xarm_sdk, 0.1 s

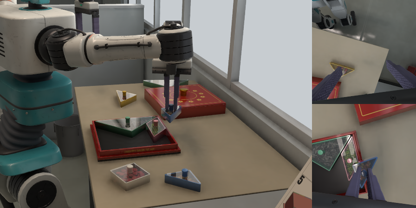R 418 -265 120, 1 -1 -100, 71 -70 1, 17. L 412 296 256, 0 0 -100, 0 100 0, 128. Base. Camera -420 -1229 593, 59 73 -35, 78 -62 2
right.set_servo_cartesian([418.2, -265.2, 119.8, 179.5, 0.1, 45.2])
right.set_gripper_position(111)
left.set_servo_cartesian([411.8, 296.3, 255.6, -180.0, 0.0, -180.0])
left.set_gripper_position(850)
base.move(0.0, 0.0, 0.0)

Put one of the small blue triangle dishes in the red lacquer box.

right.set_servo_cartesian([383.8, -249.6, 119.8, 180.2, 0.0, 58.8])
right.set_gripper_position(1)
left.set_servo_cartesian([411.8, 296.4, 255.6, -180.0, 0.0, -180.0])
